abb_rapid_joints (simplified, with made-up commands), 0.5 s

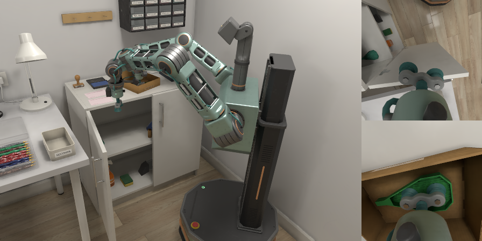R joints 126 15 23 66 60 -52 -20, 636 -344 805, -6 -10 -99, 47 87 -11, 40. L joints 145 6 33 84 45 -60 -3, 571 144 916, -1 -3 -100, -21 98 -3, 40. Torso joints 432. Camera 68 1277 1561, 16 -85 -50, -98 -21 4
T_ROB_R: MoveAbsJ [126.4,14.7,23.0,66.1,59.5,-51.9,-19.8], v10, fine, tool0;
T_ROB_R: g_MoveTo 40.0;
T_ROB_L: MoveAbsJ [145.0,5.7,33.2,84.0,44.7,-60.2,-2.7], v10, fine, tool0;
T_ROB_L: g_MoveTo 40.0;
Set_torso [431.5];

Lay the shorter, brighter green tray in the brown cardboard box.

T_ROB_R: MoveAbsJ [127.2,13.9,22.1,65.4,60.1,-53.5,-20.6], v10, fine, tool0;
T_ROB_L: MoveAbsJ [145.0,5.8,33.2,84.0,44.7,-60.1,-2.7], v10, fine, tool0;
